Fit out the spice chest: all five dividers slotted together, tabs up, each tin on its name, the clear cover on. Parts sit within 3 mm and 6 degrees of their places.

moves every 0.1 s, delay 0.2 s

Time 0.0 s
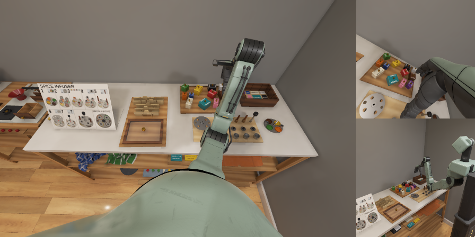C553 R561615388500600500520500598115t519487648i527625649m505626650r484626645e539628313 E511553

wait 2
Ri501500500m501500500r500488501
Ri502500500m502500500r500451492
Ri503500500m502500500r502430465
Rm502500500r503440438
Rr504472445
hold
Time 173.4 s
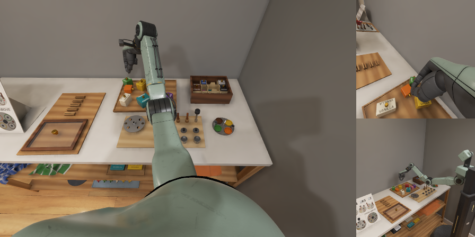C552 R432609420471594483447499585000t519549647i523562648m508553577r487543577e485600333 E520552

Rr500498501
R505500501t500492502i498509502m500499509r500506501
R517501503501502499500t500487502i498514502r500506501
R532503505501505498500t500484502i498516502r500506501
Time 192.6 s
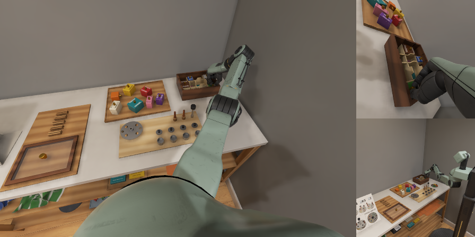C552 R558638427512598514421501561000t519541648i522567650m508552579r487545575e541593328 E481552

R500500500t501509498i501491497r500499501
Rt500501500i500499500r500499500
R500499500t500499500i500501500r500501500
R500497500r500501499
R500495500t500499499i500501499
R500491500t500499500
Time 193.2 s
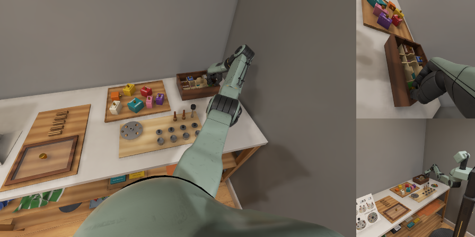C552 R558638427512598514421501561002t519540649i522569651m508552579r487545575e541592328 E481552

R499481499t500495500i499505500m500500501
R497471499500501500500t500491500i499510500m500501504r500501503
R486470500500503501500t500493500m500501505r500502504
R474474500499505501500t500497500m500501505r500502504
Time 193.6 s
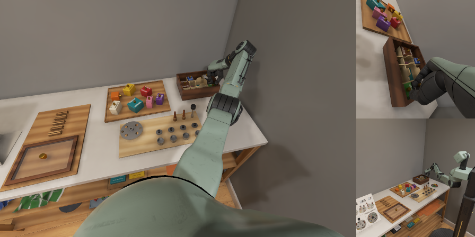C552 R557628427512598514421500562011t519534648i521575650m508553582r487546576e541591329 E481552

R463482499498507501500t500501500m500501504r500502502
R453492499498508501500m500500503r500501501
R446500499498509501500m500500503r500501501
R442502500499511502500
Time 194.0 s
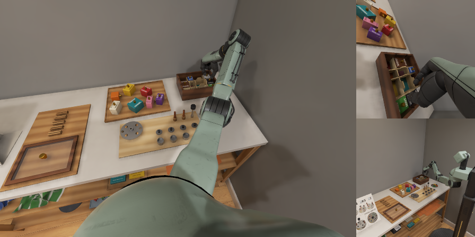C552 R539622426512599511429501570014t519533648i521579650m508553587r487548579e532599330 E481552

R440501500499512502500m500500502
R439501499498513502500m500499502
R438501499498514503500
R438502499498514503500
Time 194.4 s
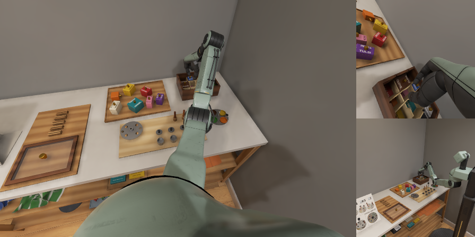C552 R516622426511599508441500581013t519533648i521579650m508553589r487548580e516611329 E481552

R439501499499515503500
R439501500499515503500
R439501499499514503500
R439501499499514502500
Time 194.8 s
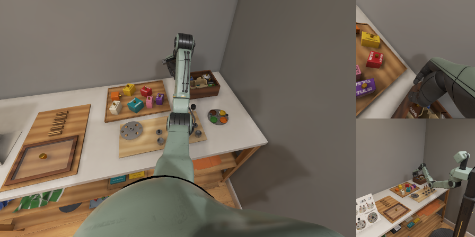C552 R488623426507600503462500592013t519533648i521579650m508552590r487548580e499616328 E481552

R439501499499514502500
R439501499500514503500
R439500499500513503500
R439501499500511502500
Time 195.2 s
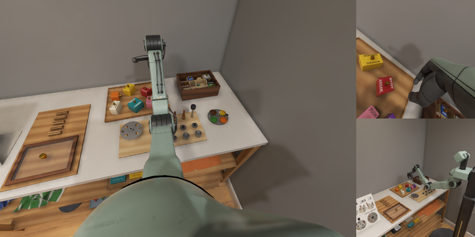C552 R461623425504600501483500598013t519533648i521579650m508552590r487548580e481616327 E481552

R441503499500510502500
R445508499501509502500
R454513498501507501500
R474520499500504501500
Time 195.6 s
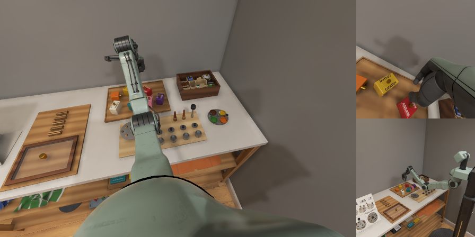C552 R432626425501600500500500600013t519533648i521579650m508552590r487548580e465611325 E481552

R491521500500502501500
R500513500
R501503500501500500500
hold
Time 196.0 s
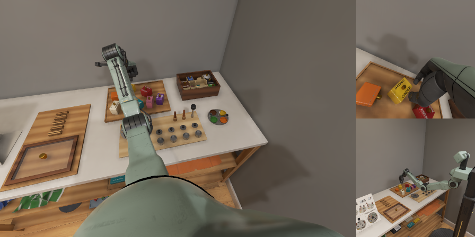C552 R427633424500600500503500600013t519533648i521579650m508552590r487548580e461613323 E481552

hold
R493506500t500501500
R486512501t500504500i500497500
R487513500
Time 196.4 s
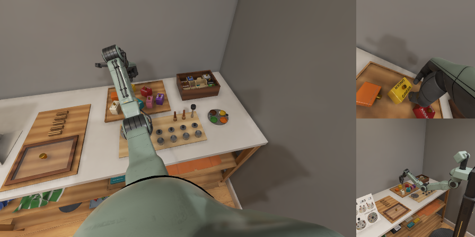C552 R426634425500600500503499600013t519534648i521579650m508552590r487548580e461613323 E481552

R491510500t500503500i500497500
R496507500t500503500i500496500
R499504500t500503500
Rt500503500i500496500
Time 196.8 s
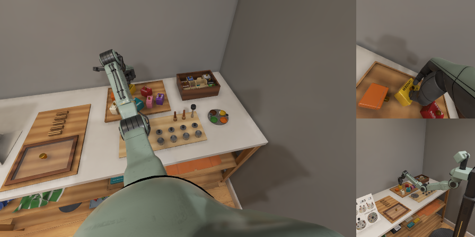C552 R422638425500600500503500600006t519538648i521575650m508552590r487548580e459613322 E481552

Rt500503500i500496500
Rt500503500i500496500
Rt500503500i500496500
Rt500498500
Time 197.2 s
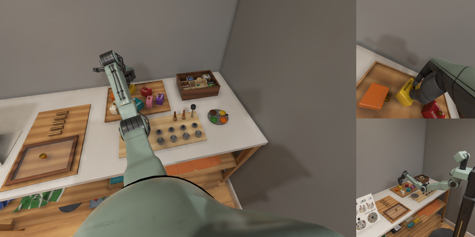C552 R422639425500600501503499600002t519541648i521571650m508552590r487548580e459613322 E481552

Rt501505498i501494498m500500499r500500499
R500501500499500500500t501512496i502488495m500499496r500500496
Rt502518494i503484493
Rm500500496r500500496
Ri503486495m500500496r500500497
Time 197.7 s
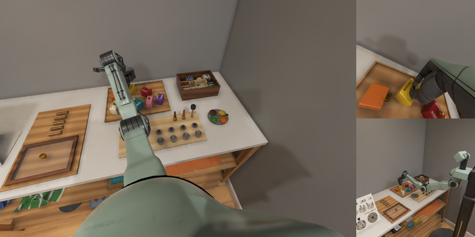C552 R422639425500600500503500600000t520542648i522569649m508552587r487548577e459613322 E481552

Rr500497499
Ri502486495
hold
Rr500498501
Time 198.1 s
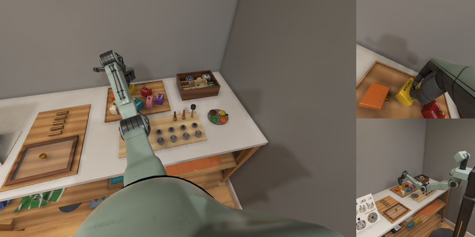C552 R422639425500600500503500600000t520542648i523569649m508552583r487546575e459613322 E481552

Rt502516495
Rr500498501
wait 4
R500499500
R500494500e501495500
R500488501e501488500
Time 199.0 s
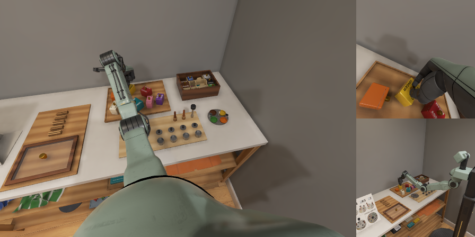C552 R422639425500600500503500600000t519542648i522569649m508552583r487543576e459613322 E481552

R500481500e500482500
R501476499e500479500
R500473500e500477501
R500478500e500480500
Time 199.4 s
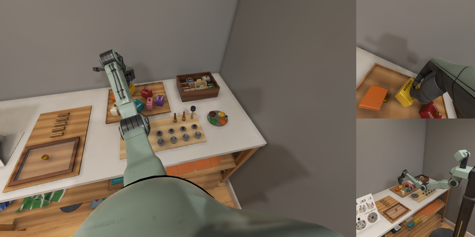C552 R422638425500600500503500600000t519543648i522569649m508552583r487543576e459613322 E481552

R500482500e500482500
R500483500e500483500
R500482500e500483500
R500482500e500483500
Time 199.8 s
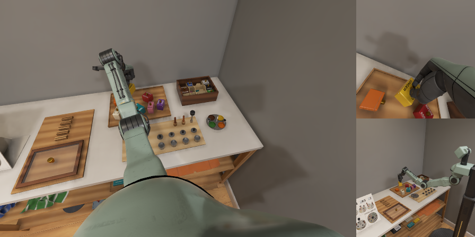C552 R422637425500600500503500600000t519543648i522569649m508552583r487543576e459611322 E481552

R500484500e501484499
R500483500e501483499
R500482500e501482499
R500481500e501482499
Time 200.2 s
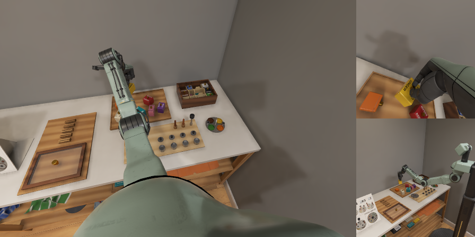C552 R422637425500600500503500600000t519543648i522569649m508552583r487543576e459611322 E481552

R500482500e501482499
R500481500e500482499
R500482500e500482500
R500482500e500483500
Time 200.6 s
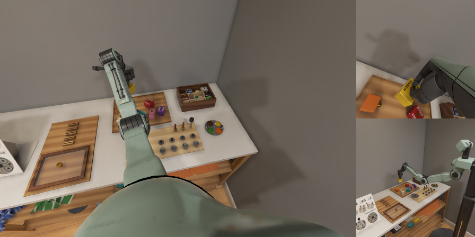C552 R422637425500600500503500600000t519543648i522569649m508552583r487543576e459612322 E481552

R500483500e501484499
R500486499e501485498
R500492499e501489498
R500498500
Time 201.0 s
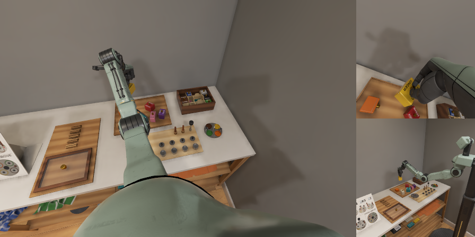C552 R422637425500600500503500600000t519543648i522569649m508552583r487543576e459611322 E481552

hold
hold
hold
hold
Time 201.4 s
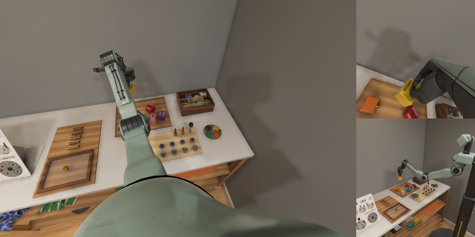C552 R422639425500600500503500600000t519543648i522569649m508552583r487543576e459613322 E481552

R515500499500502500500
R532502499500505500500
R548505500500509500500
R558506500500512500500
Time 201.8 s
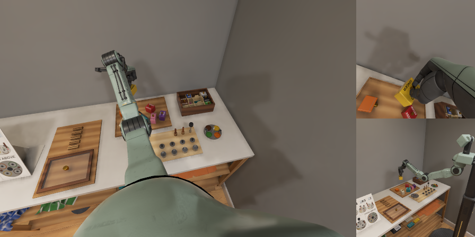C552 R432640425500600500509500600000t519543648i522569649m508552583r487543576e463616321 E481552

R562505499500515500500
R562505499500517500500
R563506499500519500500
R564506500499520499500
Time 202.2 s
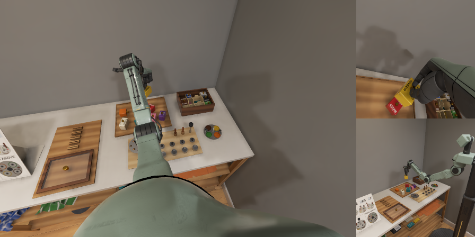C552 R455642424499600501528500596000t519543648i522569649m508552583r487543576e473624320 E481552

R564506500499521499500
R563506499500521500500
R563506499500521500500
R563505499499522499500
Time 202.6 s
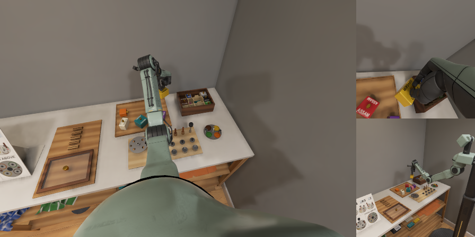C552 R483645424499600500557500582000t519543648i522569649m508552583r487543576e483627320 E481552

R563506499499521499500
R563506500500519499500
R564506500500518499500
R563505499500517499500
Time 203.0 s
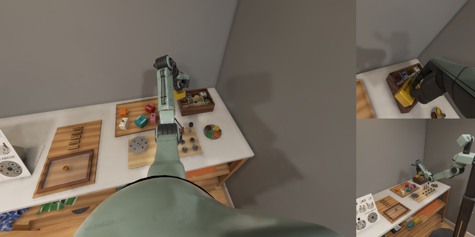C552 R515648423499600500582501558000t519543648i522569649m508552583r487543576e494625323 E481552

R560507499500515499500
R554510499500512499500
R537516500500508499500
R518520500
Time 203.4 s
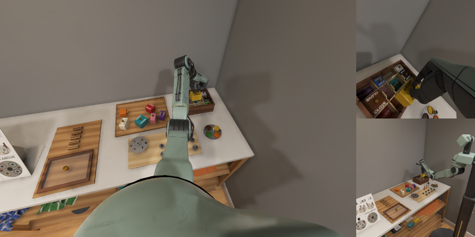C552 R538652423500600499591501541000t519543648i522569649m508552583r487543576e505620325 E481552

R505514499501501499500
hold
hold
R500499500500500500500
